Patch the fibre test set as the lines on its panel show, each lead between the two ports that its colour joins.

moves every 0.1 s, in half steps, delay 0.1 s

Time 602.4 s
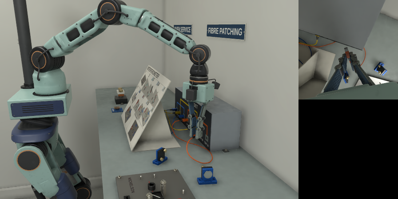C515 R544593478497600497569500428012e471486508

R506500513496536504500
R506502515497536506500
R506502513497536506500
R506500513496536504500
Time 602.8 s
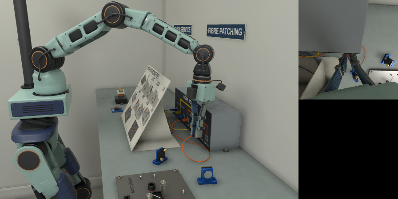C515 R545593481492600496547500412012e474489512

R501500512498532504500
R501502512499528506500
R501500508498522504500
R501502506500514502500
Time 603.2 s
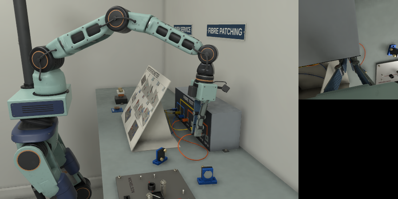C515 R546593484487599497525500403012e477493515

R500500504
R500500502500502502500
hold
R500500500500500500500
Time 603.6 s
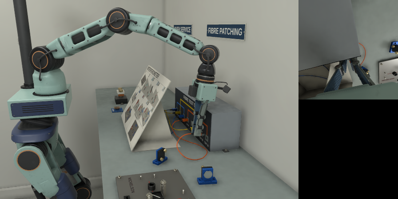C515 R546593485486599497520500402012e477494515

hold
hold
R502510502501500492500
R504520502504502483500
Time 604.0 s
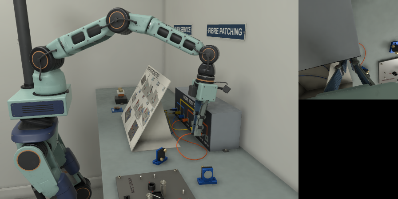C515 R546593485487599497520500402012e477494515

R504522502504502481500
R504520500504500483500
R504512502501500490500
R506502501
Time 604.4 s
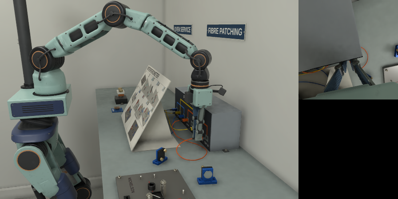C515 R547598485499600500520500402012e474489514

R508500503500500500500
R508500503
R512500503
R516498502
